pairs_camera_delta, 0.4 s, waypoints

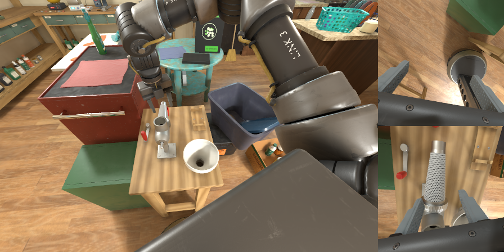R -109 -80 565, 9 60 80, 91 -38 18, 62. L -566 167 191, 0 65 76, 88 -36 31, 110. Base. Head -28 50. Camera 607, 0 -65 -76

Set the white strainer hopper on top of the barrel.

R: position x=+41 y=+3 z=-27 rotation rx=-1.2 ry=-35.1 rz=-21.9 | L: position x=+1 y=+0 z=+0 rotation rx=+0.0 ry=-0.1 rz=+0.1 | base forward=+0 left=+0 turn_left=+0.0
